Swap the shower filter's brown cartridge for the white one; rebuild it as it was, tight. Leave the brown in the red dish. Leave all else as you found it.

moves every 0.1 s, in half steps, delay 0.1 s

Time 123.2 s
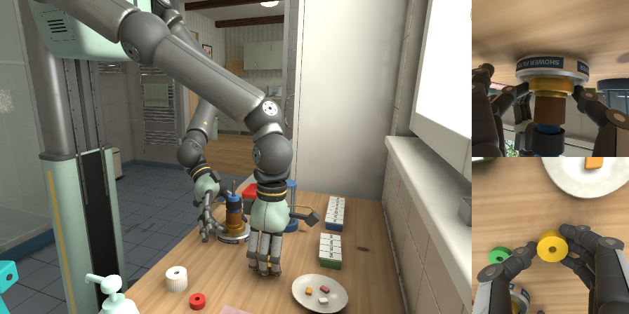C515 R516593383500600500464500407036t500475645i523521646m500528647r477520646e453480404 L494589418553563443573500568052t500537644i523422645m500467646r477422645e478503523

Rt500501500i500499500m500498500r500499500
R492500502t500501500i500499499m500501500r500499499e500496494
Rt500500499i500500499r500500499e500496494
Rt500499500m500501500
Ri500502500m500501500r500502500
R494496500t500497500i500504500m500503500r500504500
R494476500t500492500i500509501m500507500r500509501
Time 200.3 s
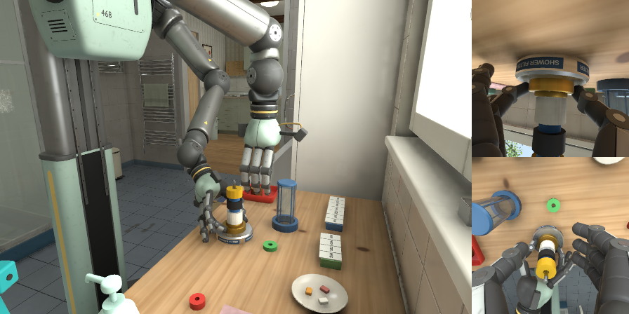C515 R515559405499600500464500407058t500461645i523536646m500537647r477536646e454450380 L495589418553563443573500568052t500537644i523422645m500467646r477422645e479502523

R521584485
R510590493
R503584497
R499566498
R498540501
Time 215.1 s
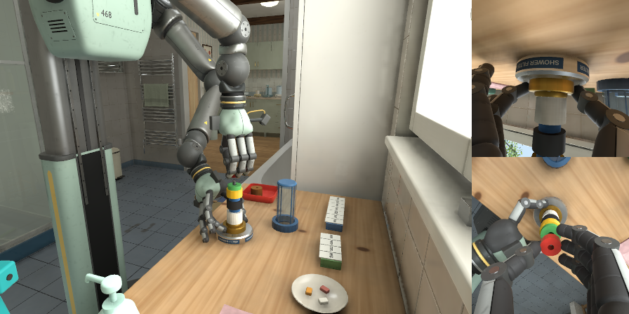C515 R497553417500600500548500412024t500479645i523517646m500521647r477517646e451443374 L495589418553563443573500568052t500537644i523422645m500467646r477422645e479502523

R498520501t500504499i500499500m500496499r500499500
Rt500507498i500498499m500495498r500498499
Ri500497499m500494498r500497499
hold
R498500501t500504499i500499500m500494499r500499500
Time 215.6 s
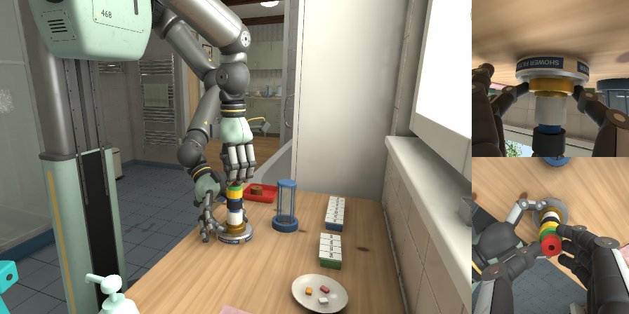C515 R497557417500600500548500413023t500480645i523515646m500521646r477516645e451445374 L495589418553563443573500568052t500537644i523422645m500467646r477422645e479502523

R498500501500510500500t500508497i500498500m500492498r500498500
R498500501500528500500t500514495i500495499m500489497r500495499
R498500501500552500500t500514494i500495498
R500500500500576500500t500513495m500487497
R500500500502594499500t500511496i500498499m500489497
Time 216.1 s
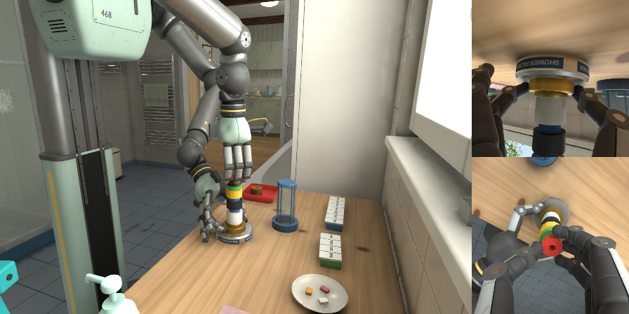C515 R497558417500600500522500403021t500482644i523511644m500521647r477511645e451447374 L495589418553563443573500568052t500537644i523422645m500467646r477422645e479502523

R499500498502606499500t500509497i500501501m500490498r500501500
R499500498500608500500t500508497
R501500498500608500500t500507498i500502501m500491498
R499500498500610500500t500506498m500492498r500502501
R499500498502610499500t500505499i500502501
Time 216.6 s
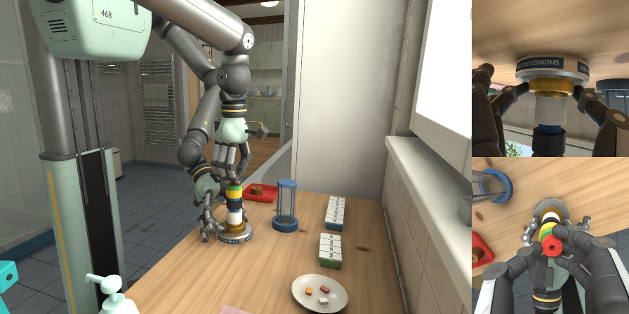C515 R497558417500600500431500428022t500482644i523511645m500521647r477512645e448455373 L495589418553563443573500568052t500537644i523422645m500467646r477422645e479502523

R499500496502610499500r500502501e495510497
R497500497500610500500m500493498 L496504499
R498500499500610500500t500504498i500502500e503498503
R498500499500610500500t500503499r500502500
R498500499500610500500i500502500m500494499e502494501
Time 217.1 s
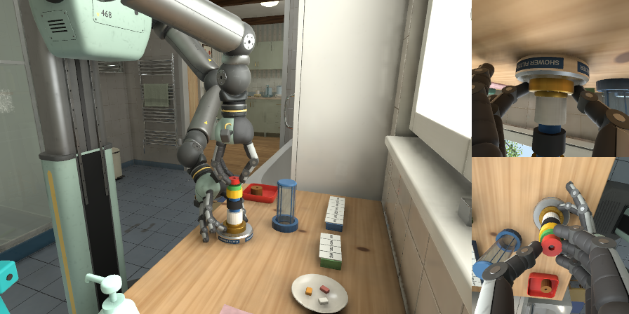C515 R497558417500600500403500523023t500481645i523513646m500521647r477513646e447458372 L495589418553563443573500568052t500537644i523422645m500467646r477422645e479502523

R498500499502610499500t500504499i500501500m500493498r500501500
R498500501502610499500t500507498i500499500m500491498r500499500e502498501
R498500499500610500500t500509497i500497499m500490497r500497499e503500503
R498500501500610500500e503496503
R498500501500610500500
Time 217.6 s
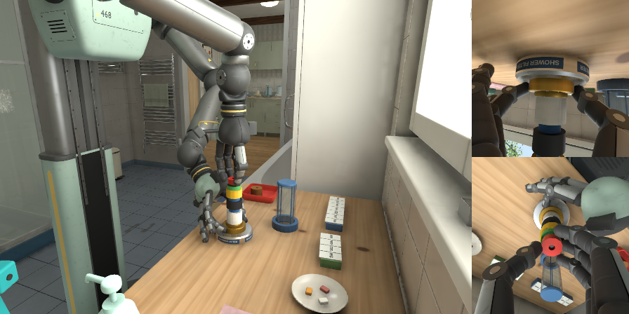C515 R497558416500600500470500595022t500481645i523513645m500521647r477513645e447458372 L495589418553563443573500568052t500537644i523422645m500467646r477422645e479503523

R499500502500608500500t500507498m500492498e503496503
R499500502502610499500i500501500r500501500
R499500504502612499500t500506498m500491498e502498501
R499500504500612500500i500501501r500501501e501500502
R501500504500608500500e504500505
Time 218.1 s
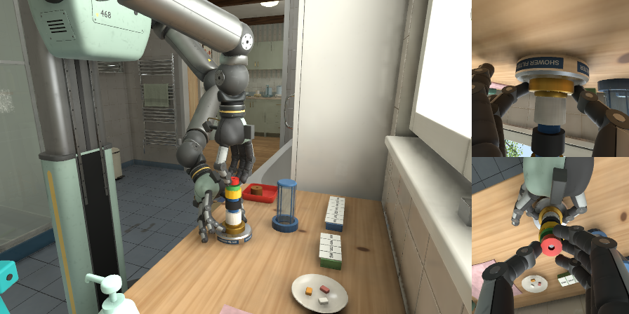C515 R496558416500600500567500574022t500481645i523513645m500521647r477513645e446458371 L494589418553563443573500568052t500537644i523422645m500467646r477422645e479503523

R501500504500610500500t500507498e501504504
R501500504500608500500e506498507
R501500504500600500500e503498503
R503500503499584498500t500506498m500493498
R503500503499564498500i500501500m500494499r500501500
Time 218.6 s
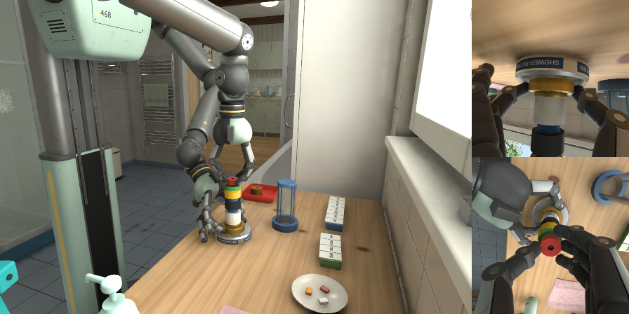C515 R496558416499600500599500486022t500480645i523513646m500520647r477513646e447458372 L494589418553563443573500568052t500537644i523422645m500467646r477422645e479503523

R503500503502538499500t500506498m500495499
R503500503502518499500
Rm500494498
Rt500508498
Ri500499500r500499500
Rt500504499m500497499
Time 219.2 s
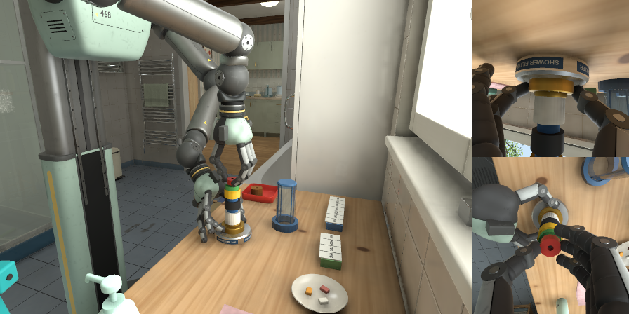C515 R496558416500600500592500462022t500479645i523514646m500519647r477514646e446460371 L494589418553563443573500568052t500537644i523422645m500467646r477422645e479503523

R503498503t500499500i500501500m500500501r500501500
R503496503m500501500
Rt500499500i500502500m500501500r500502500
R501498504500488500500i500502500m500501500r500502500
R503496503500470500500t500499500i500502500m500502500r500502500
R502496501499448498500t500495500i500506500m500505500r500506500e510482505
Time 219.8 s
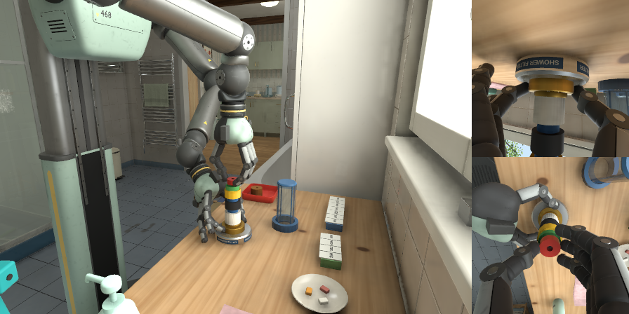C515 R497558417500600500595501468026t500477645i523515646m500521647r477516646e446460371 L494589418553563443573500568052t500537644i523422645m500467646r477422645e479503523

R502498501499424498500t500492499i500510500m500507499r500510500
R500498500500406500500t500492499i500510501m500505500r500510501
R498498501498396501500m500503500
R496498501498390501500t500499500e510472505
R497498503500390500500t500502500
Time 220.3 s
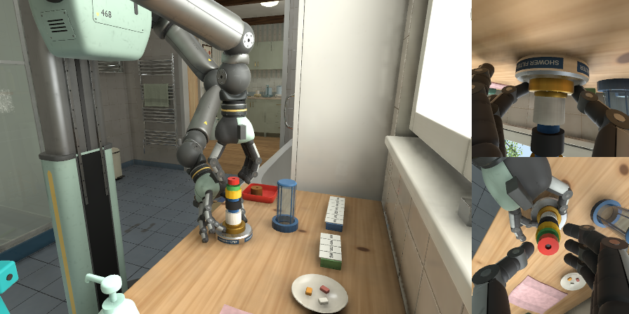C515 R497557417500600500589500546040t500469645i523526647m500527647r477526647e448455372 L495589418553563443573500568052t500537644i523422645m500467646r477422645e479502523

R498500501500390500500i500501500e511470507
R498500501500392500500
R498498501500390500500
R498498501500390500500e515470514
R498498501500390500500
